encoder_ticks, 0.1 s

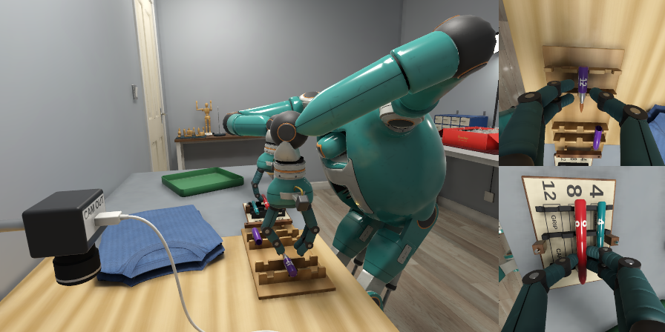R joints 101 37 -73 123 -111 97 -63, 391 -6 51, 21 -2 -98, 96 -19 21, 8, tips 0 -13 145, 12 13 147, -12 12 147. L joints 133 89 -124 107 -76 63 24, 482 364 71, 0 -1 -100, 98 -20 1, 21, tips 0 20 146, 12 -19 147, -12 -19 147. Torso joints 387. Base. Camera 732 878 365, -31 -93 -21, -95 32 -4
3200,2469,1217,3442,790,3151,1333,8,0,-13,145,12,13,147,-12,12,147,3564,3062,641,3260,1185,2764,2316,21,0,20,146,12,-19,147,-12,-19,147,387,0,0,2048

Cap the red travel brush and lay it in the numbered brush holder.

3182,2469,1203,3439,765,3133,1325,0,0,0,140,12,2,142,-12,-1,142,3564,3062,641,3260,1185,2764,2316,22,0,21,146,12,-18,147,-12,-18,147,387,0,0,2048
